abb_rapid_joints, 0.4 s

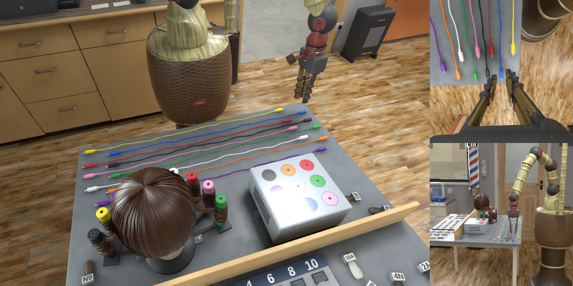R joints -47 13 38 99 3 27 -48, 365 372 91, 0 3 -100, -100 -5 0, 22. Torso joints 237. Base. Camera 1037 -115 674, -66 14 -74, 23 97 -2
MoveAbsJ [-47.3,13.4,38.2,99.5,3.0,27.4,-48.0], vmax, fine, tool0;
g_MoveTo 22.4;
Set_torso [236.7];
Set_base [0.0,0.0,0.0];

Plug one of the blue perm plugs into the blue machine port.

MoveAbsJ [-47.6,18.4,40.8,97.0,2.8,22.0,-48.2], vmax, fine, tool0;
